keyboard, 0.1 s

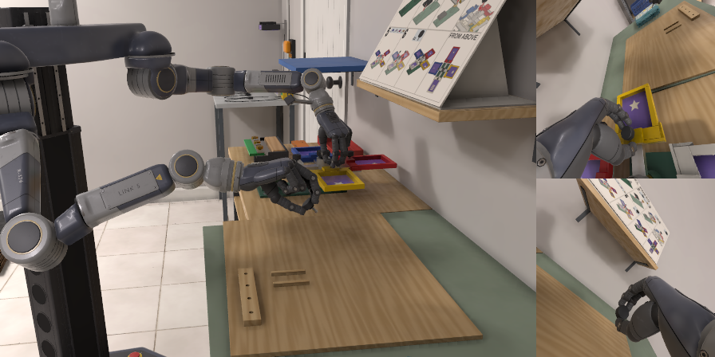R 68 355 949, 69 72 -9, 72 -68 10, 18, tips 15 29 124, 24 62 125, 6 62 125, -10 43 56, -22 42 51. L 170 408 1427, -1 100 1, -50 -1 87, 30, tips 15 -24 124, 24 -69 125, 6 -69 125, -10 -41 60, -22 -40 55. Base. Camera 517, -1 31 95, 100 2 0

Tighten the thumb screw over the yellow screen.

R> x15 L> d1 q8 ring 0 -1 1 little 0 0 1
